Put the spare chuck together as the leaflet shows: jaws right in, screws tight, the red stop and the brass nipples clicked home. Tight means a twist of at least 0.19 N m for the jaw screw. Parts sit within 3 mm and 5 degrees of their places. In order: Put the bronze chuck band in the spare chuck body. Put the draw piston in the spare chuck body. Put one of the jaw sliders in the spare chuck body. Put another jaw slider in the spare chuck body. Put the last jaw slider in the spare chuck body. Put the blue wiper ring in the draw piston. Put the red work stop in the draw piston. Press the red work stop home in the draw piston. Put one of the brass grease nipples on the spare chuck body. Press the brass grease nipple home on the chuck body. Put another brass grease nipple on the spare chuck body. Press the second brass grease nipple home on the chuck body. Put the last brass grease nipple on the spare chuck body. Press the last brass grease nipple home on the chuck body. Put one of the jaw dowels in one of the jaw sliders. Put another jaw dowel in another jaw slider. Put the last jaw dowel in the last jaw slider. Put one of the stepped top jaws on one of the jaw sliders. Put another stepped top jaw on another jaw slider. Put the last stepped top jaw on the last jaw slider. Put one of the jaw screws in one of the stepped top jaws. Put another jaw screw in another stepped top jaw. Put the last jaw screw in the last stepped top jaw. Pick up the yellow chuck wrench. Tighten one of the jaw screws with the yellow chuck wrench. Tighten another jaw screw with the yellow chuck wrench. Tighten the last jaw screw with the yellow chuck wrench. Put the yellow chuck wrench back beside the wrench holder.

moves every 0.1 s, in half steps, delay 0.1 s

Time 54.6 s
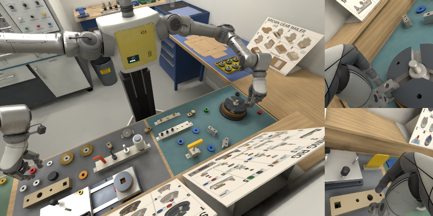C549 R366642299501600500471500404010t516533635i517571636m507547581r489543571e324553385 L616665394500600496509504599007t516467635i517435636m507452568r489453560e598612506

Lt500502500i500497500
Lt499506499i499492499m500501503r500501503
Li499494499m500501505r500503507
Lt500502500m500503506r500503507
Li500499500m499500507r500502506
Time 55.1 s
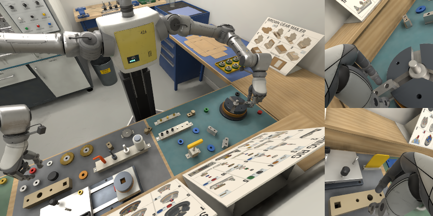C549 R366642299501600500471500404010t516533635i517571636m507547581r489543571e324553385 L616665394500600496509504599015t515472634i516428635m507453572r489455565e598612506

Lm499500505r500501504
Lm500499504
L499496503
L501496502m500500502r500500501
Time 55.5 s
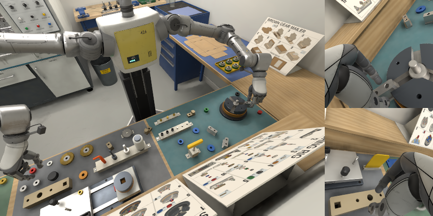C549 R366642299501600500471500404010t516533635i517571636m507547581r489543571e324553385 L616665394500600496509504599015t515471634i516427635m507454578r489457570e598612506

L511496500m500500502
L523498500
L540498500m500499501
L549502500
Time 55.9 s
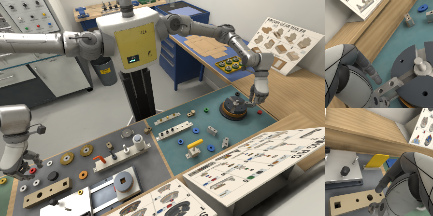C549 R366642299501600500471500404010t516533635i517571636m507547581r489543571e324553385 L619664394500600496509504599014t515471634i516427635m507454580r489457571e598612505

L539508517504500499500
L518516536510500498500
L490512536
L469504520
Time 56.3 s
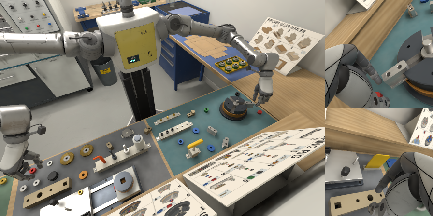C549 R366642299501600500471500404010t516533635i517571636m507547581r489543571e324553385 L626667398500600500509500600015t515471634i516427635m507453580r489457571e598611504

L462498508
L464500505
L471500503
L480500503i500501501
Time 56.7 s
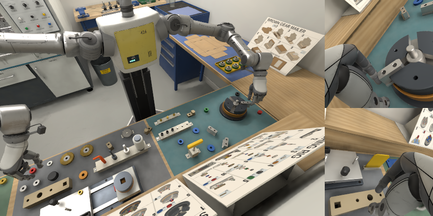C549 R366642299501600500471500404010t516533635i517571636m507547581r489543571e324553385 L619667400500600500509500600015t515471634i516427635m507453580r489457571e598610508

L488498502
Li500502500
hold
Li500502499
L499498503
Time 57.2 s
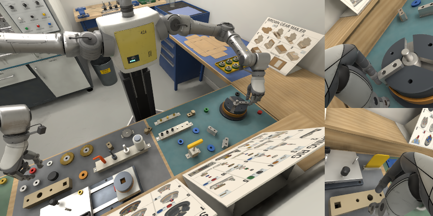C549 R366642299501600500471500404010t516533635i517571636m507547581r489543571e324553385 L617667400500600500509500600015t515471634i516427636m507453580r489457571e598610509

L505498502i500502500
L513496501
L511490500i500501500
L505482502i500499500
L501470502
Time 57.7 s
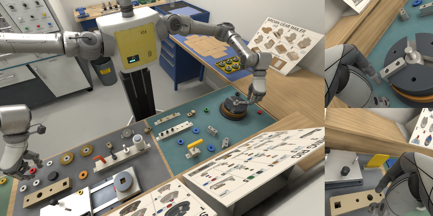C549 R366642299501600500471500404010t516533635i517571636m507547581r489543571e324553385 L619666400500600500509500600014t515471634i516429636m507453580r489457571e598610508

L499460503
L499462503
L499474503
L501486502
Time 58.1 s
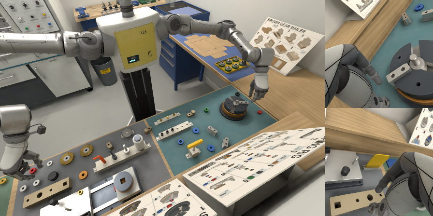C549 R366642299501600500471500404010t516533635i517571636m507547581r489543571e324553385 L619660400500600500509500600014t515471634i516428636m507453580r489457571e599606509

hold
hold
hold
L498498501e505482496
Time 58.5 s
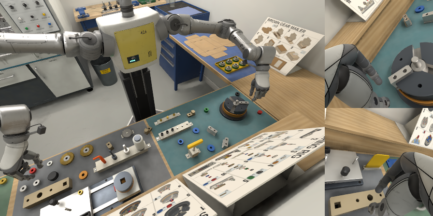C549 R366642299501600500471500404010t516533635i517571636m507547581r489543571e324553385 L619658400500600500509500600014t515471634i516428636m507453580r489457571e599605509

Le511448496
Le513428495
Le510428494
Le508436488
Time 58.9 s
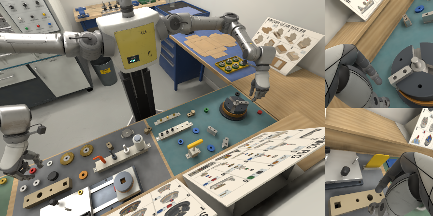C549 R366642299501600500471500404010t516533635i517571636m507547581r489543571e324553385 L619658400500600500509500600014t515471634i516428636m507453580r489457571e600596509

Le507440485
Re503498497 Le504444483
Le504452481
Le503456480
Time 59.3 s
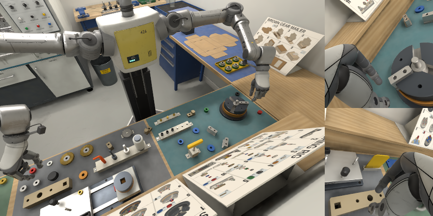C549 R366642299501600500471500404010t516533635i517571636m507547581r489543571e324552385 L619658400500600500509500600014t515471634i516428636m507453580r489457571e602583506

Le502460482
Le501464485
Le501464480
Le500466478
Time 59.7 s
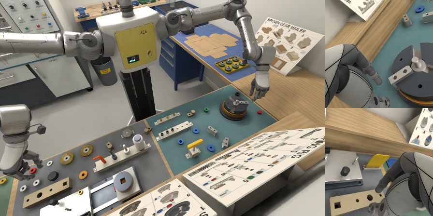C549 R366642299501600500471500404010t516533635i517571636m507547581r489543571e324552385 L619658400500600500509500600014t515471634i516428636m507453580r489457571e602574503

hold
hold
hold
hold
L495492498500496500500t500502500i500497500
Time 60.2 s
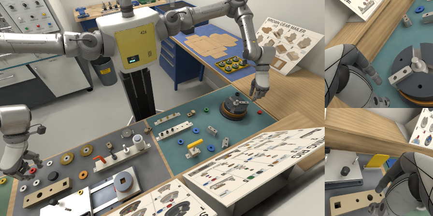C549 R366642299501600500471500404010t516533635i517571636m507547581r489543571e324553385 L619658400500600500509500600014t515471634i516428636m507453580r489457571e602570501

L489488489500490500500
L475486473500482500500
L462488457500472500500
L450492442499466498500
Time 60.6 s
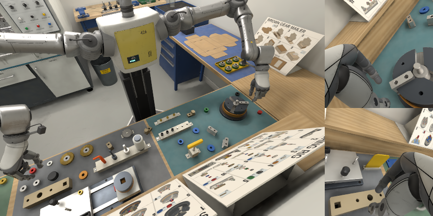C549 R366642299501600500471500404010t516533635i517571636m507547581r489543571e324553385 L617657397500600501502499600018t515473634i516426636m507453580r489457571e602570501

L443500436499462498500
L443504434497462499500
L445506435498460501500
L445506435498460501500
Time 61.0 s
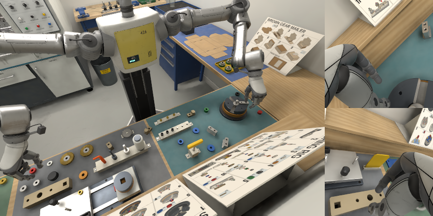C549 R366642299501600500471500404010t516533635i517571636m507547581r489543571e324553385 L606656384500600501477499597018t515473634i516425636m507453580r489457571e604577493

L445508435497460499500
L446510437499462498500
L444512438500462500500e491546403
L445514435500462500500
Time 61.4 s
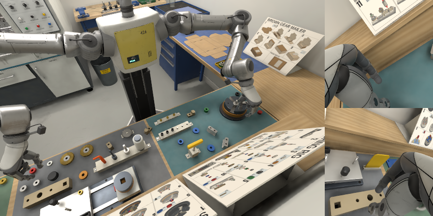C549 R366642299501600500471500404010t516533635i517571636m507547581r489543571e324553385 L595658371500600500451500587018t515473634i516425636m507453580r489457571e604588478

L445516435499462498500
L446516437499462498500
L447520439500460500500
L447522439502460499500
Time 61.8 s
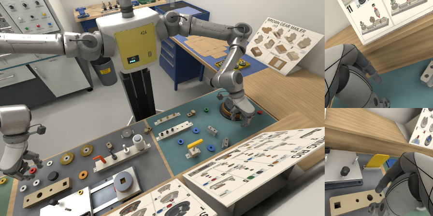C549 R366643299501600500471500404010t516533635i517571636m507547581r489543571e324553385 L584661357500600500429500570018t515473634i516425636m507453580r489457571e600597458

L447526441501462497500e447534394
L451530446501464497500
L459532454500468500500
L474530471500476500500
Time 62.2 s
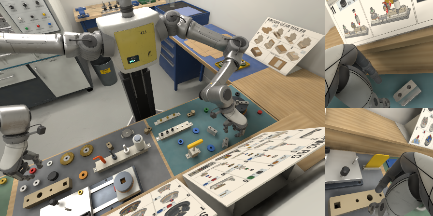C549 R365643299501600500471500404010t516533635i517571636m507547581r489543571e324552385 L574667344500600500412500548018t515473634i516425636m507453580r489457571e590605438

L489522487500486500500
L497512499499494498500
hold
L500500504500500500500
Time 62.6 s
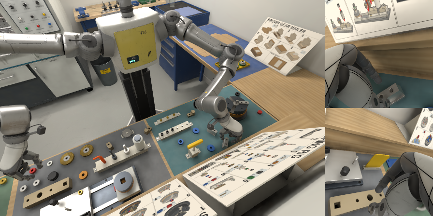C549 R365643299501600500471500404010t516533635i517571636m507547581r489543571e324552385 L570671340500600500407500537018t515473634i516425636m507453580r489457571e584610431

hold
hold
L501508502
L501518502
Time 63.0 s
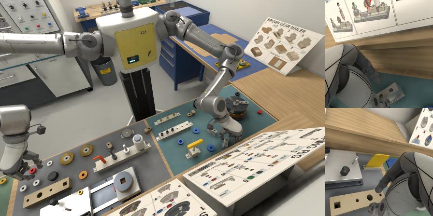C549 R365643299501600500471500404010t516533635i517571636m507547581r489543571e324552385 L570672340500600500407500537018t515473634i516425636m507453580r489457571e584610431

L501524504
L503522503
L501514504
hold
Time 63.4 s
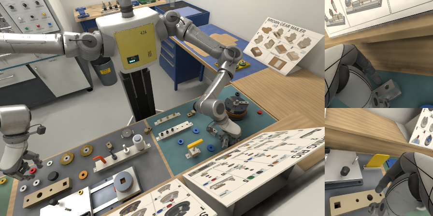C549 R365643299501600500471500404010t516533635i517571636m507547581r489543571e324552385 L570676340500600501407500537018t515473634i516425636m507453580r489457571e583612431

hold
Lt501497500i500502500
Lt501494500i500506500
Lt501494500
Lt501495500i500506500
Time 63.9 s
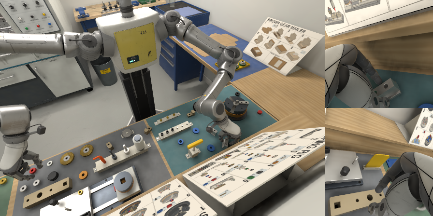C549 R365643299501600500471500404010t516533635i517571636m507547581r489543571e324552385 L570677340500600500407500537014t515470634i516428636m507453580r489457571e583613431

Lt501495500i501506500
Lt501495500i501506500
Lt500501500i501506500
Lt500496499i500505499
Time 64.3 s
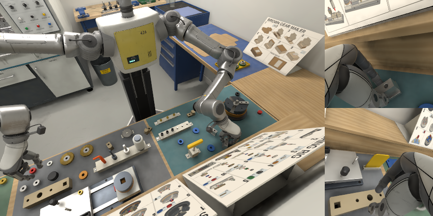C549 R365643299501600500471500404010t516533635i517571636m507547581r489543571e324552385 L570677340500600500407500537005t516465635i517435636m507453580r489457571e583613431

Lt501489496i501510496m500500498r500499498
Lt502481494i502515494m500500496r500500497
L501496502t502481494i503516494r500500497
L501490502t502482494m500500497r500500497
L501482502t502482494i503517494m500500497r500500497
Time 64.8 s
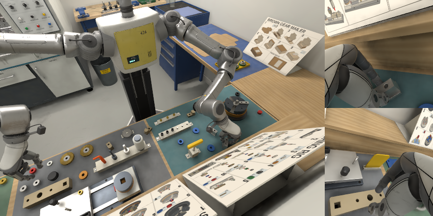C549 R365643299501600500471500404010t516533635i517571636m507547581r489543571e324552385 L570677340500600500407500537004t516465634i517437635m507453577r489457569e583613431

L502476506500506500500t502482494m500500497r500500497
L502472512500514500500t502483494m500500497r500499497
L504464522500526500500t502483494m500500497r500499497e528472528
L508460531500534500500t502483494m500500497r500499497e538464543
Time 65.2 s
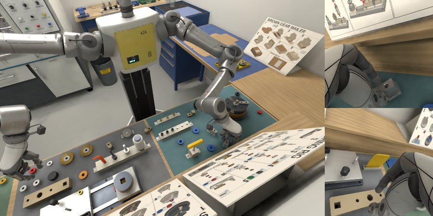C549 R365643299501600500471500404010t516533635i517571636m507547581r489543571e324552385 L570674340500600501408500540003t516464634i517436636m507452574r489456565e585611432

L510460543500538500500t502483494m500500497r500499497e543462556
L511464547499538503500t502483494m500500497r500499498e541466562
L510466550499538503500t502483495m500499497r500498499e538468567
L511468551501540502500t502483495e537462569
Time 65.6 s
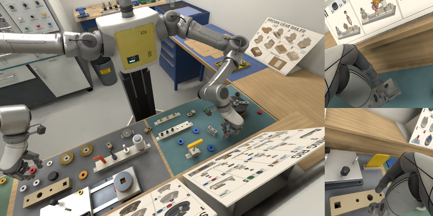C549 R365642299501600500471500404010t516533635i517571636m507547581r489543571e324552385 L572666348501600500422501563003t516464634i517436636m507452569r489455561e593604444

L512472553500540500500t502483495
L513472551501540502500t502483494
L514472553501540502500t502483494
L512474555501540502500t502483494
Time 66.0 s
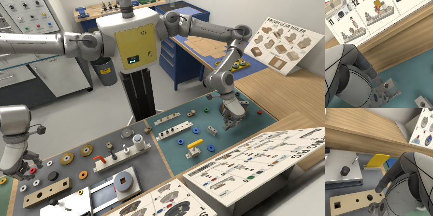C549 R365643299501600500471500404010t516533635i517571636m507547581r489543571e324553385 L574660358501600500443500582004t516464634i517436636m507451568r489453560e600596458

L512478555501538502500t502483494
L512478555501540502500t502483494
L514480554501540502500t502483494i503518493
Re500504494 L512480555499540503500t502483495e505450564
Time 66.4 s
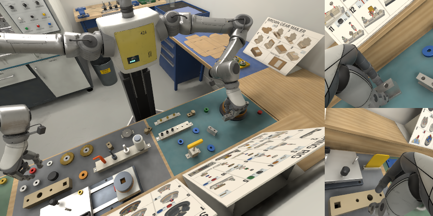C549 R366643299501600500471500404010t516533635i517571636m507547581r489543571e324553385 L576656369501600500468500595004t516464634i517436636m507451568r489453560e604588473

L512482555499538503500t502483495e502446561
L512482555500538500500t501483494e498452556
Re502502495 L513484557500540500500t502482494i502517493e494452552
L513484557501540502500t502483494
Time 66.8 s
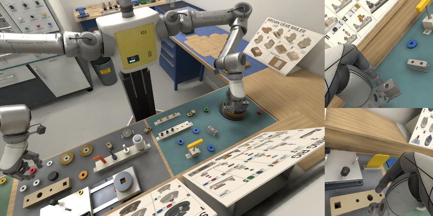C549 R366642299501600500471500404010t516533635i517571636m507547581r489543571e324553385 L579653379501600500496500600004t516464634i518436636m507451567r489453560e604578487

L514484554501538502500t502483494
L512490555501538502500t502483495
L513492557503540501500t502483495
L513494557503540501500t502482494i503517494
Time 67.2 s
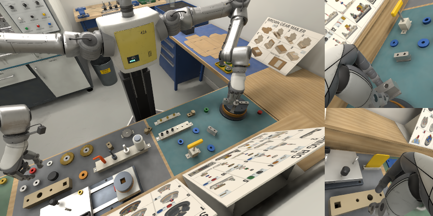C549 R366643299501600500471500404010t516533635i517571636m507547581r489543571e324553385 L581650391501600500523500597004t516464634i517437635m507451567r489453560e603569497

L513496557503540501500t502482494
L511498558501540502500t502482494
L511502558501540502500t502483494
L511506556503540501500t502483494
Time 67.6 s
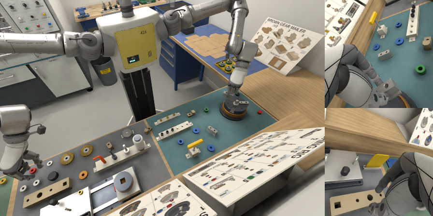C549 R366642299501600500471500404010t516533635i517571636m507547581r489543571e324553385 L584650402501600500550500587004t516464634i517436636m507451567r489453560e600563503

L512512553503540501500t502483494
L510520550503540501500t502483494
L509530546503540501500t502483494
L509538540503540501500t502483494
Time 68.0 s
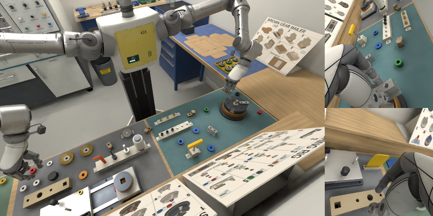C549 R366642299501600500471500404010t516533635i517571636m507547581r489543571e324553385 L586653413501600499572500569004t516464634i517436636m507451567r489453560e600563506

L506542528501536502500t502483494
L503540518503532501500t502483495
L499530509502524499500t502483495
L500520504502516499500t502483494
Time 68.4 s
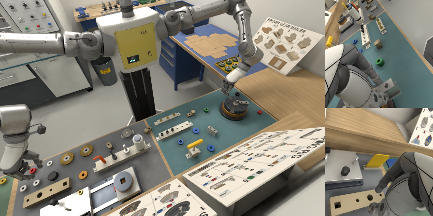C549 R366642299501600500471500404010t516533635i517571636m507547581r489543571e324553385 L588661419500600500587500549004t516464634i517436636m507451567r489453560e601568503

L499508503500508500500t502483494
Lt502483494
Lt502483494
Lt502483494
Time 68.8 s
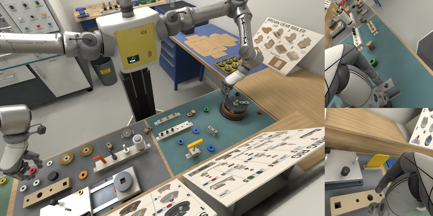C549 R366642299501600500471500404010t516533635i517571636m507547581r489543571e324553385 L588664419500600500591500542004t516464634i517436636m507451567r489453560e602570501

Lt501483494
L501498497t501483494
L502498495t501483494
L502498493502498499500t501483494
L502498493t501483495
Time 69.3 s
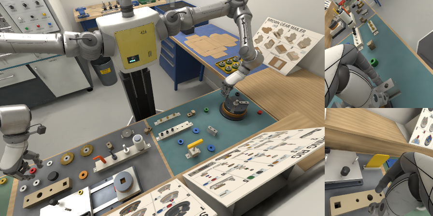C549 R366642299501600500471500404010t516533635i517571636m507547581r489543571e324553385 L588664418500600500591500542004t516464634i517436636m507451567r489453560e602570500

Lt501483495
Lt501483494
Lt501483494
Lt501483494
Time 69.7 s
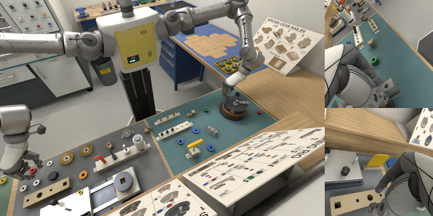C549 R366642299501600500471500404010t516533635i517571636m507547581r489543571e324553385 L588665417500600501590499543004t516464634i517436636m507451567r489453560e602571499

L499498503499500503500t501483494
L501498497t501483494
L502498495500498504500t501483494e502502489
L503498492t501483495e502500484
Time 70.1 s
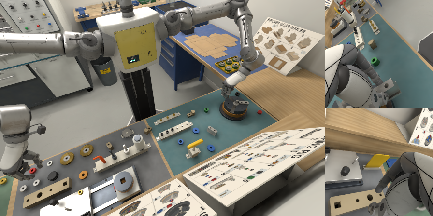C549 R366642299501600500471500404010t516533635i517571636m507547581r489543571e324553385 L588665417499600501590501543004t516464634i517436636m507451567r489453560e603571499

L503498492t501483495i503518493
L503500492t501483495
L502500493t501483494
Lt502483494
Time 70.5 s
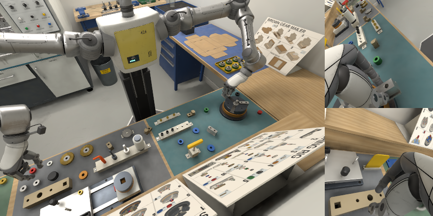C549 R366642299501600500471500404010t516533635i517571636m507547581r489543571e324553385 L589665415498600501590502544004t516464634i517436636m507451567r489453560e603571496

Lt501483494
Lt501483494
L501496502498500501500t501483494
Lt501483494
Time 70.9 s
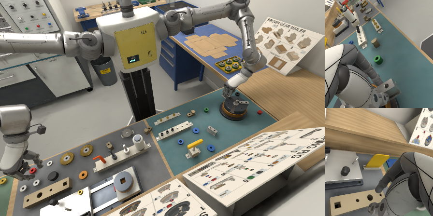C549 R366642299501600500471500404010t516533635i517571636m507547581r489543571e324553385 L589665414498600501590502544004t516464634i517436635m507451567r489453560e603571496

Lt501483495
Lt501483495
L500498500t501483495
L500498496t502482494
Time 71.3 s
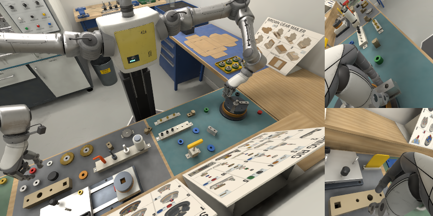C549 R366642299501600500471500404010t516533635i517571636m507547581r489543571e324553385 L590665414497600500590502544004t516464634i517437635m507451567r489453560e603571496

L502498493t502482494
L504498494t501487496i502513495
L503498497t500496499i500504499
Lt500501500i500499500
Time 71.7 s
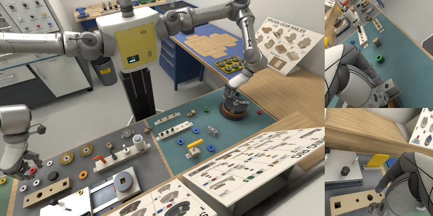C549 R366642299501600500471500404010t516533635i517571636m507547581r489543571e324553385 L590665413497600500590502544004t516464634i517436635m507451567r489453560e603572495

hold
Lt500501500
Li500499500
Lt500503500i500497500
Lt499506500i499493500m500501503r500501503
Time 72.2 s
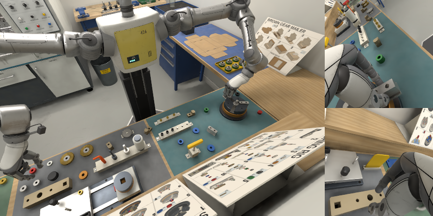C549 R366642299501600500471500404010t516533635i517571636m507547581r489543571e324553385 L590665413497600500590502544007t516466635i517434636m507451567r489453560e603572495

Lt499505500m500501505r500503506
Lt500502500i499497500m500501508r500503507
Lr500502506
Lm499499504r500500504
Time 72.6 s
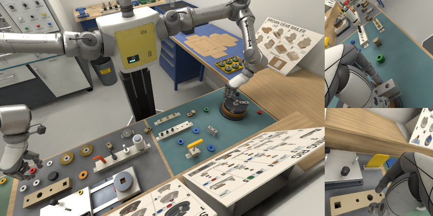C549 R366642299501600500471500404010t516533635i517571636m507547581r489543571e324553385 L590665413497600500590502544015t515472634i516428636m507453573r489456566e603572495

Lm499500502r500500503
Lm500500502
Lm500500502
L499498503m500500502
Lm500500502
L494496513m500500502
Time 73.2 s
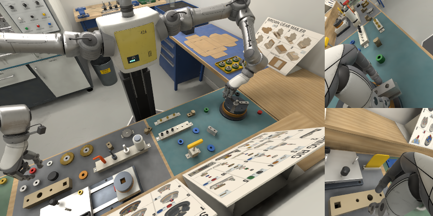C549 R366642299501600500471500404010t516533635i517571636m507547581r489543571e324553385 L590665413497600500590502544015t515471634i516428636m507453578r489457571e603572495

L490498523
L482498541
L481500552
L501506549500500496500
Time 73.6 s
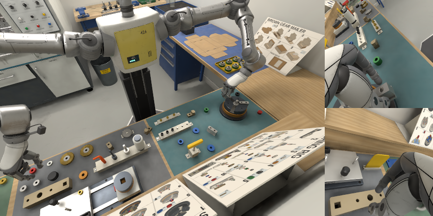C549 R366643299501600500471500404010t516533635i517571636m507547581r489543571e324553385 L588665417497600500590502544015t515471634i516428636m507453580r489457571e603571498

L525514533
L532514505501500497500
L524506480
L518502468
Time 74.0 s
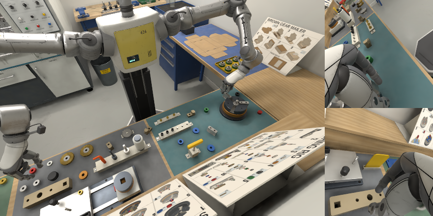C549 R365642299501600500471500404010t516533635i517571636m507547581r489543571e324553385 L590667424499600500590500544015t515471634i516428636m507453580r489457571e602570502

L514498469499500498500
L510498477
L507498485
L503498492
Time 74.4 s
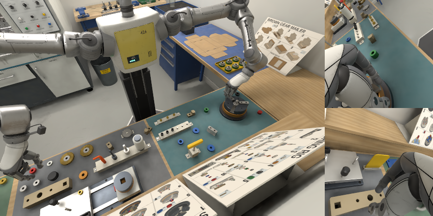C549 R366643299501600500471500404010t516533635i517571636m507547581r489543571e324553385 L594667417500600500590500543015t515471634i516428636m507453580r489457571e603572498

Li500500499
hold
hold
L497498510i499500500
L495498515e499492503
